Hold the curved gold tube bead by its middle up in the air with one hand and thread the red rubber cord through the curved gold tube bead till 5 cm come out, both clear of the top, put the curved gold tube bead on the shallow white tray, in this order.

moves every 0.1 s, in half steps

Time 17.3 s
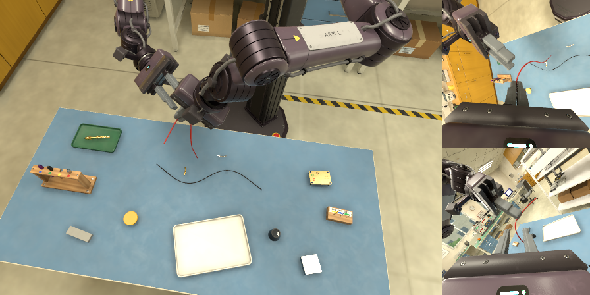C561 R474640357560512421434563460027e438590478 L474638346447582523575558467002e575592365

hold
hold
hold
hold
hold
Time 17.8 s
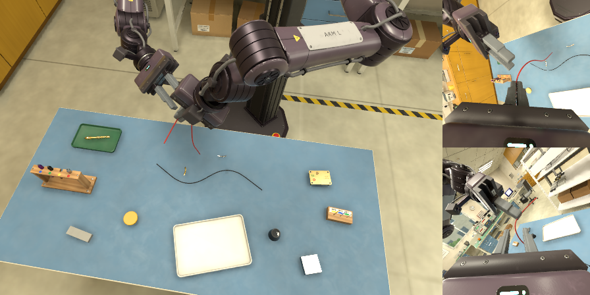C561 R474640357560512421434563460027e438590478 L474638346447582523575558467002e575592365

hold
hold
hold
hold
hold
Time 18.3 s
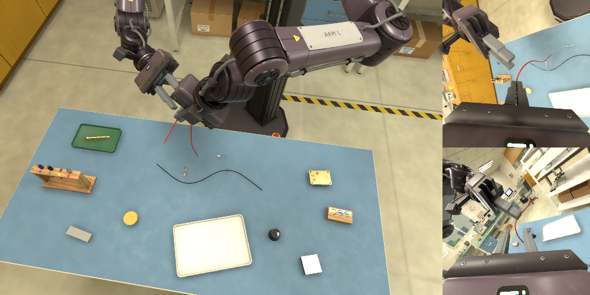C561 R474640357560512421434563460027e438590478 L474638346447582523575558467002e575592365

hold
hold
hold
hold
hold
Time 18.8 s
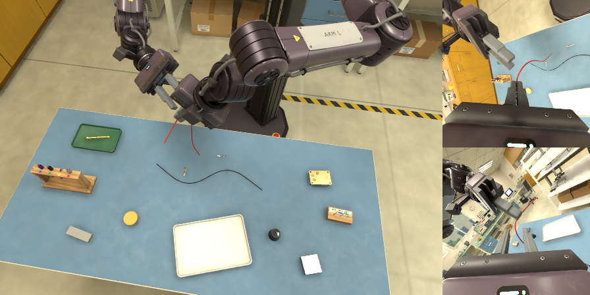C561 R474640357560512421434563460027e438590478 L474638346447582523575558467002e575592365

hold
hold
hold
hold
hold
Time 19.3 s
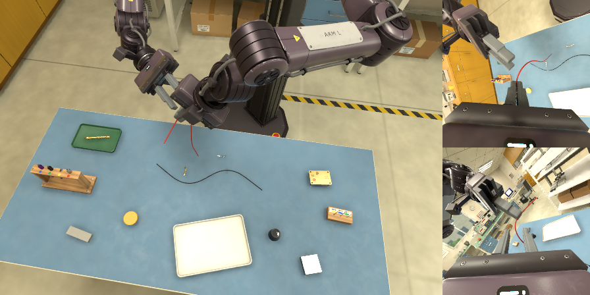C561 R474640357560512421434563460027e438590478 L474638346447582523575558467002e575592365

hold
hold
hold
hold
hold
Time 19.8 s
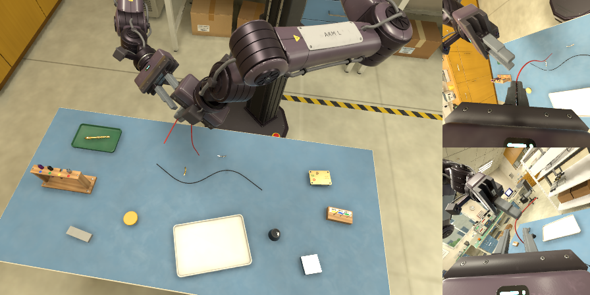C561 R474640357560512421434563460027e438590478 L474638346447582523575558467002e575592365

hold
hold
hold
hold
hold
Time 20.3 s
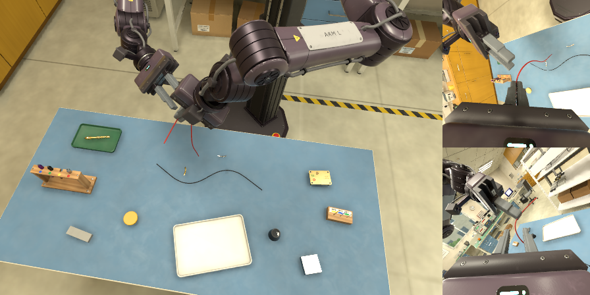C561 R474640357560512421434563460027e438590478 L474638346447582523575558467002e575592365

hold
hold
hold
R510498493
R519498484501502497500e514524491
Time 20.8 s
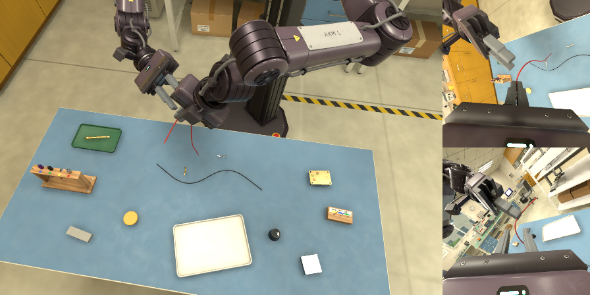C561 R474640357560512421434563460027e438590478 L474638346447582523575558467002e575592365

R520500482503502496500
R515502486
R513498490502500499500
R508500494
R504498498502502499500
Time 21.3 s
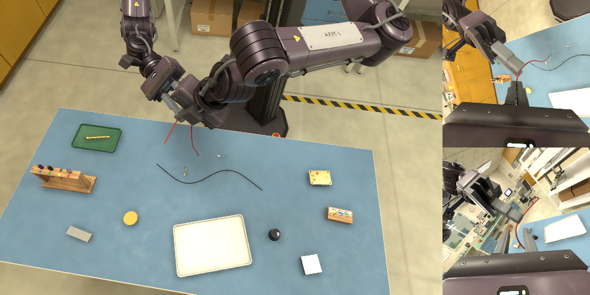C561 R478640352559513421435565462027e441593475 L474638346447582523575558467002e575592365

hold
hold
R501498506500500500473
hold
hold
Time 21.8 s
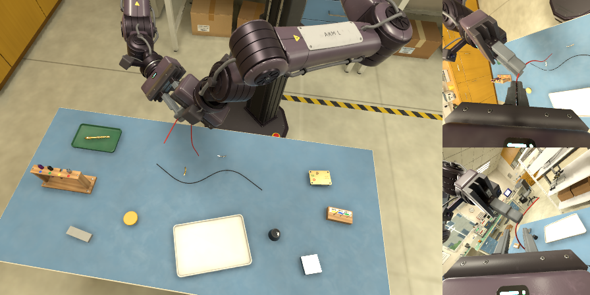C561 R478640352559513420435566463027e441593475 L474638346447582523575558467002e575592365

hold
hold
hold
hold
hold
